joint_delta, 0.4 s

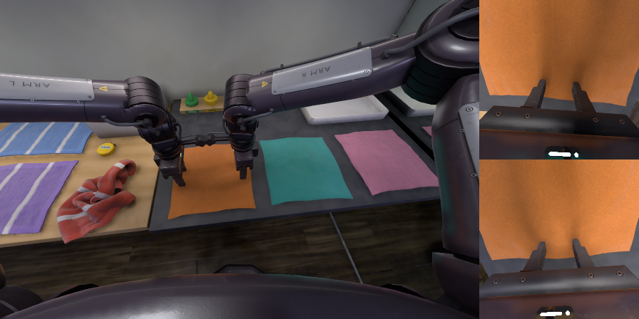R joints 116 8 -120 97 -62 22 79, 460 -6 16, 0 0 -100, 99 13 0, 46. L joints 121 41 -127 116 -67 14 78, 433 186 16, 0 0 -100, -99 -14 0, 46. Torso joints 610. Base. Head 0 52. Camera 131 1 494, 61 0 -79, 0 -100 0

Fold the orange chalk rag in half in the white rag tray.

R492495496494504496494497 L491498497495506493497500 B500500500 E499500
